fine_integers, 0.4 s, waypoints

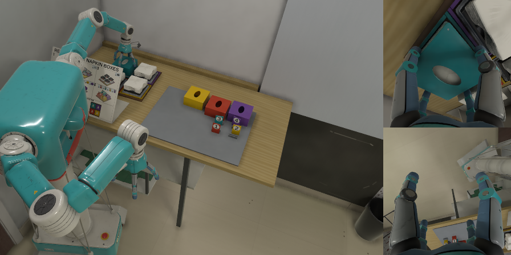R 417 -260 1136, 0 0 -100, -15 99 0, 126, tips 0 -73 124, 73 0 123, 0 73 123, -72 0 123. L 161 780 893, -9 -11 -99, 96 -27 -6, 118, tips 0 71 124, 68 0 125, 0 -61 124, -63 0 126. Base. Camera 554 -893 2023, 3 71 -70, 99 5 9
41687,-25971,113626,2356,-31303,20,12610,0,-7259,12357,7260,0,12314,0,7301,12343,-7230,0,12321,16140,78024,89304,24749,18747,-2125,11810,0,7063,12391,6822,0,12494,0,-6087,12389,-6276,0,12633,0,0,0

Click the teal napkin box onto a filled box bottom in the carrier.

41650,-26020,113598,2349,-31313,-57,12570,0,-7158,12365,7210,0,12323,0,7248,12357,-7198,0,12335,16118,77990,89382,24751,18750,-2118,12168,0,7201,12406,6728,0,12528,0,-6331,12394,-6253,0,12642,5,6,-11
